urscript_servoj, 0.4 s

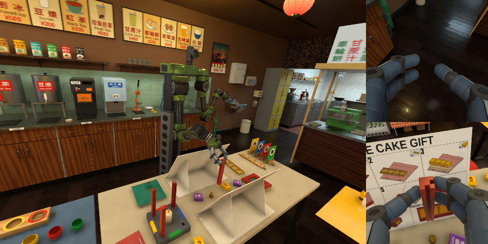R joints 41 7 118 43 -73 71, 563 -540 278, 66 -55 -51, -62 -78 3, 12, tips 0 -14 145, 12 15 146, -12 15 146. L joints 72 13 142 30 -93 100, 263 684 411, 9 82 -56, 99 -10 1, 20, tips 0 19 145, 12 -18 147, -12 -18 146. Torso joints 659. Base. Camera 706 -1282 722, -45 84 -31, 87 49 7
servoj([0.7174, 0.1138, 2.0580, 0.7587, -1.2786, 1.2362]) # right
rq_move(230) # right
set_thumb([0.000, -0.014, 0.145]) # right
set_index([0.012, 0.015, 0.146]) # right
set_middle([-0.012, 0.015, 0.146]) # right
servoj([1.2612, 0.2204, 2.4771, 0.5262, -1.6311, 1.7455]) # left
rq_move(214) # left
set_thumb([0.000, 0.019, 0.145]) # left
set_index([0.012, -0.018, 0.147]) # left
set_middle([-0.012, -0.018, 0.146]) # left
set_torso([0.659])
set_base([0.000, 0.000, 0.0000])

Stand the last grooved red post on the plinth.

servoj([0.9844, 0.2378, 1.8630, 0.9569, -1.4196, 1.0114]) # right
rq_move(255) # right
set_thumb([0.000, 0.001, 0.138]) # right
set_index([0.012, 0.000, 0.141]) # right
set_middle([-0.012, 0.002, 0.141]) # right
servoj([1.2608, 0.2203, 2.4773, 0.5253, -1.6310, 1.7455]) # left
set_thumb([0.000, 0.019, 0.146]) # left
set_middle([-0.012, -0.018, 0.147]) # left
set_base([0.000, 0.000, -0.0002])
